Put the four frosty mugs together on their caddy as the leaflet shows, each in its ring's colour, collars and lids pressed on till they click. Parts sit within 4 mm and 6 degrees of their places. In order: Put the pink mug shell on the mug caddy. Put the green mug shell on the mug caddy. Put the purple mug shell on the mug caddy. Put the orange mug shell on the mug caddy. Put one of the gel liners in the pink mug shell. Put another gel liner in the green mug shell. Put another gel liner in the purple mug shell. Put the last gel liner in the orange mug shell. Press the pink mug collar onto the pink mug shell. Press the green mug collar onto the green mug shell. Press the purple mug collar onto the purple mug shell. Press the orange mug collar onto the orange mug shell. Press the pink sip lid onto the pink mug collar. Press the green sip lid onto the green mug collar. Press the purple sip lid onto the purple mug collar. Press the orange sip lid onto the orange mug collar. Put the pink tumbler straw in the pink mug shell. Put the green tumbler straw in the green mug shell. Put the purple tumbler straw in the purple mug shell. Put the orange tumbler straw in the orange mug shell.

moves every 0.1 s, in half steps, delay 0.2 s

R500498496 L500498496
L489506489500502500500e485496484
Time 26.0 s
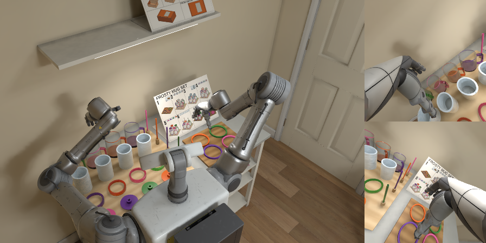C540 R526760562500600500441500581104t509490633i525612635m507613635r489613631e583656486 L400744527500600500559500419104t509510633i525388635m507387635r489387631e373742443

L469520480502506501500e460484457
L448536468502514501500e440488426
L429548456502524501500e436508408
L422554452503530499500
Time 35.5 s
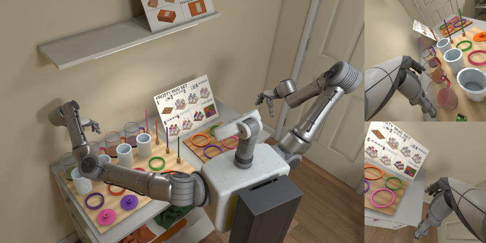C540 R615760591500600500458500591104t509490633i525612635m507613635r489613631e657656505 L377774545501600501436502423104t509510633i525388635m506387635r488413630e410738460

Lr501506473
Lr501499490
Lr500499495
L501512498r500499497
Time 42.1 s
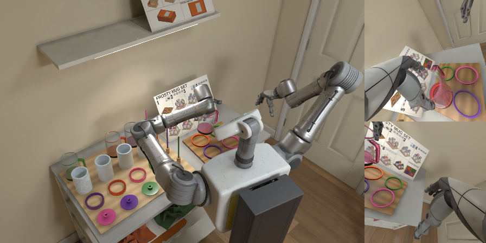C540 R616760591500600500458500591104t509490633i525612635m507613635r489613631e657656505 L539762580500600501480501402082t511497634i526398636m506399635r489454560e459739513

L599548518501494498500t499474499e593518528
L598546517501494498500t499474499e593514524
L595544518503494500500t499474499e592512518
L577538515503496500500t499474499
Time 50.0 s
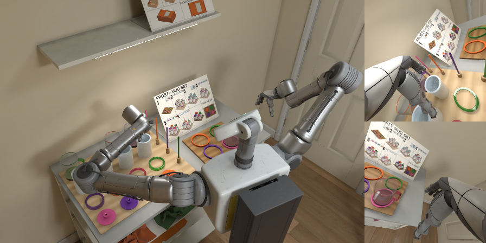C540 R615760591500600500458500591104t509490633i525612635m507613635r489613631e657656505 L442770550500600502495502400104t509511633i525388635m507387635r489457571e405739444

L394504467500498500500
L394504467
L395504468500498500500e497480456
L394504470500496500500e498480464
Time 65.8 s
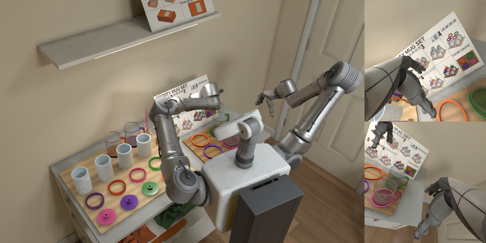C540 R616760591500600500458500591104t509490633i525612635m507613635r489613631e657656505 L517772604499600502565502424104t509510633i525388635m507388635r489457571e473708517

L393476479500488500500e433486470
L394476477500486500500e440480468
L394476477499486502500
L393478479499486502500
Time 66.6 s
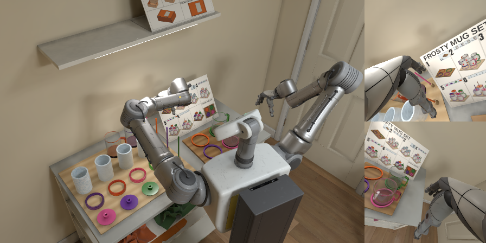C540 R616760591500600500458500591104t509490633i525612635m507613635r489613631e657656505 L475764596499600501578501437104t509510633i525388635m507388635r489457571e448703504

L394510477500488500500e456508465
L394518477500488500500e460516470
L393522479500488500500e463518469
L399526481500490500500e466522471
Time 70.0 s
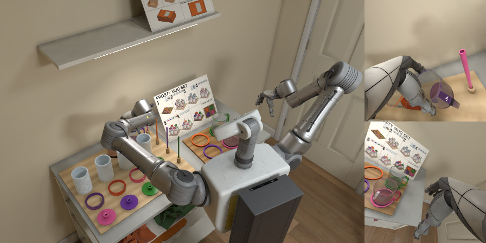C540 R616760591500600500458500591104t509490633i525612635m507613635r489613631e657656505 L426794588499600501587501450094t510503634i525395637m507392635r489457571e427721490

Lt499495501i500496499m500501500r500500499
Lt499495501i500497500r500500497
Lt500490501i500508501m500507500
Lt500489500i500508501m500508500r500500497
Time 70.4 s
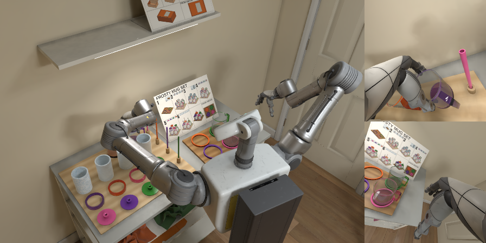C540 R616760591500600500458500591104t509490633i525612635m507613635r489613631e657656505 L426795588499600501587501450090t510500634i526390636m507396635r489457571e427721490

Lt500488500m500509500r500499497
Lt499487500m500509500
Lt499486500i500504500m500509500r500499498
Lt499484500i500505500m500510499r500499498
Lt499483500i499506500m500511499r500499498
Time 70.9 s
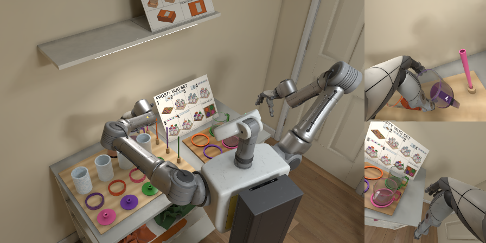C540 R616760591500600500458500591104t509490633i525612635m507613635r489613631e657656505 L426795588499600501587501450085t511498634i526396636m507397635r489456566e427721490

L501496498t499481500i499506501m500512500r500499498
Lt499480500i499507501m500513500
Lt499479500r500500498
Lt499478499i500508501m500514499
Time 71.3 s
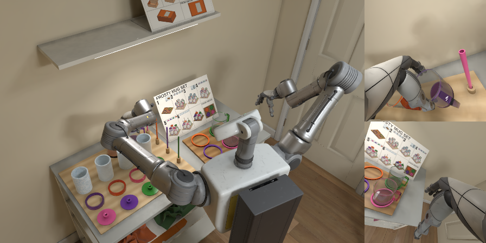C540 R616760591500600500458500591104t509490633i525612635m507613635r489613631e657656505 L426794588499600501587501450084t511497634i525397636m507398635r489454564e427721490

Lt499476499
L500484497t499475499i499509501m499515499r500499499
L501462496t499474499i499510501
L506434495500504500500t499473499m499516499r500499499
L513410495500510500500t499473499m500516499e500448490
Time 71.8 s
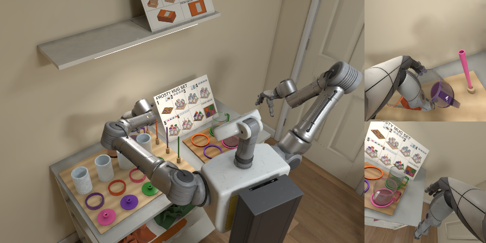C540 R616760591500600500458500591104t509490633i525612635m507613635r489613631e657656505 L426793588499600501587501450083t511497634i526397636m507398635r489454562e427719489

L522396493500520500500t499473499r500500499e497440483
L525394493500530500500t499473498e493444475
L529402491500536500500t499473498e491452471
L530408492500538500500t499473498e494454474
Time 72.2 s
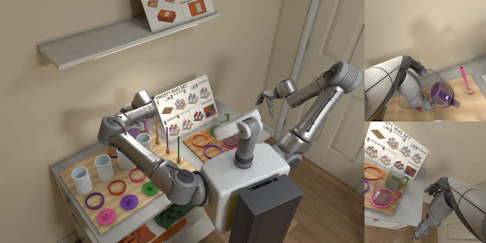C540 R616760591500600500458500591104t509490633i525612635m507613635r489613631e657656505 L429777588499600501583502444083t511497634i526398636m507398635r489454561e426710486

L533414491500538500500t499473499
L536422491500536500500t499473499
L541428490500536497500t499473499
L544434489500538497500t499473499
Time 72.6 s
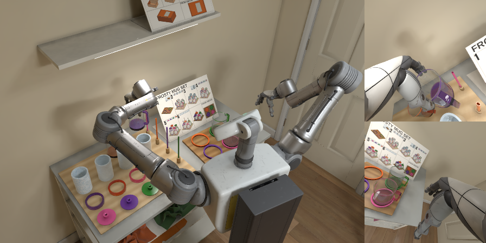C540 R616760591500600500458500591104t509490633i525612635m507613635r489613631e657656505 L435757586498600501564502424083t511497634i526397636m507398635r489454561e424700480

L550444488500538500500t498473499
L555454487500538500500t498473499
L561468486500536500500t498473498e503484495
L566480485501536498500t498473498e504488498
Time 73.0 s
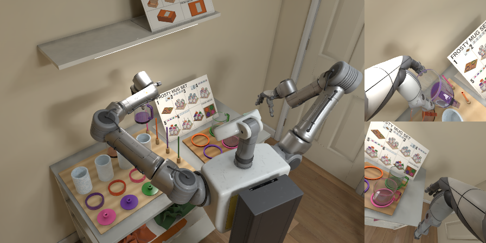C540 R616760591500600500458500591104t509490633i525612635m507613635r489613631e657656505 L445744585499600502541502409083t511497634i526398636m507398635r489454561e423694476

L566488485500538497500t498473498
L565494484498538499500t498473499
L565498484498538499500t498473499
L565500484500538497500t498473499
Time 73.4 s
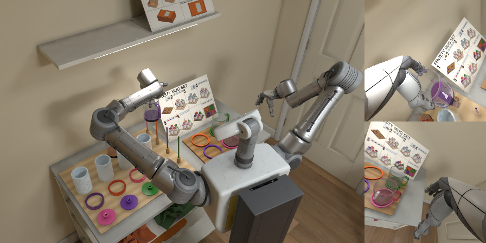C540 R616760591500600500458500591104t509490633i525612635m507613635r489613631e657656505 L459739582499600502515502401083t511497634i526397636m507398635r489454561e424692475

L565500484501536498500t498473498
L566498485501536498500t498473498
L565498487498538499500t498473498
L564500486498538499500t497473498m500516499e512504521
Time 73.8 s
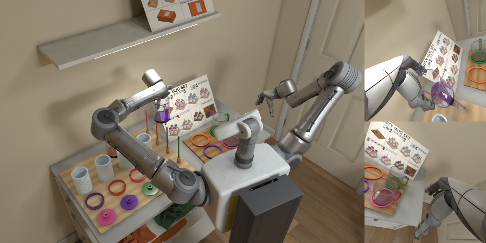C540 R616760591500600500458500591104t509490633i525612635m507613635r489613631e657656505 L474740579500600502484502401083t511497634i526397636m507398635r489454561e425693477

L564504486501538498500t497473499e512504521
L562510485501538498500t497473499
L560518484498536499500t497473499
L559528485498536499500t497473498
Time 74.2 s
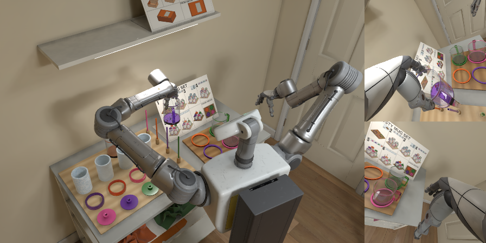C540 R616760591500600500458500591104t509490633i525612635m507613635r489613631e657656505 L488740577500600502457502410083t511497634i526397636m507398635r489454561e427694480

L557532489501538498500t497473498
L555536487501538498500t497473498
L554538486500536500500t497473498
L556540486498536499500t497473498
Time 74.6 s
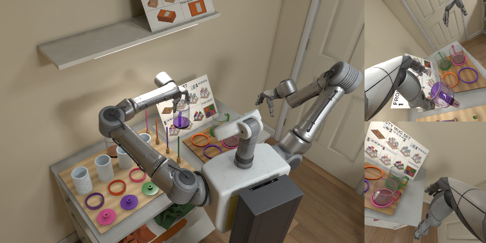C540 R616760591500600500458500591104t509490633i525612635m507613635r489613631e657656505 L501747575501600502434502425083t511497634i526397636m507398635r489454561e429699487

L559540485498538499500t497473498
L561540486500538500500t497473499e529532539
L561542486500536500500t497473499e531534539
L564544486501536498500t497473498e535540541
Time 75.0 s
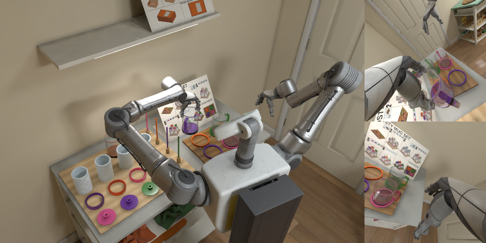C540 R616760591500600500458500591104t509490633i525612635m507613635r489613631e657656505 L512755573501600501418501443083t511497634i526397636m507398635r489454561e433705492

L568548484501538498500t497473498e539542542
L570548483500538500500t497473498
L573552483500536500500t496473498
L575552484500534500500t496473498
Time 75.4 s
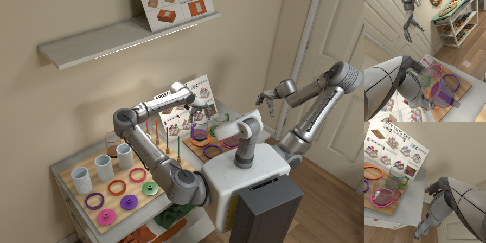C540 R616760591500600500458500591104t509490633i525612635m507613635r489613631e657656505 L526765570501600501405502468083t511497634i526397636m507398635r489454561e440712501

L566546485500526500500t496473498m501516499
L548532487500516500500t496473498
L529520491501508498500t496473498
L515508493501504498500t496473498i498510501
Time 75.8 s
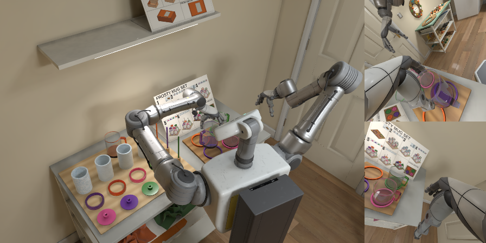C540 R616761591500600500458500591104t509490633i525612635m507613635r489613631e657656505 L543777567501600500400501493083t511497634i526397636m508398635r489454561e452722510

L505502496t496473498
Lt496473498
Lt496473499
Lt496473499
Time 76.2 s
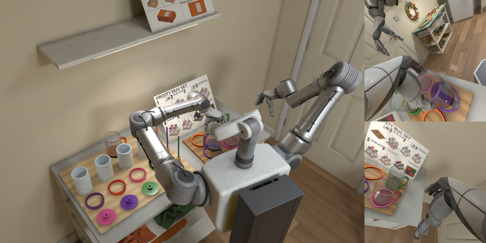C540 R616760591500600500458500591104t509490633i525612635m507613635r489613631e657656505 L545779567502600500400502496083t511497634i526398636m508398635r489454561e453724511

Lt496473498
Lt496473498
Lt496473498
Lt496473498
Lt496473498
L501498496500502500500t496473498
Lt496473498
L500498497500500500500t496473498
L497508498t496473499
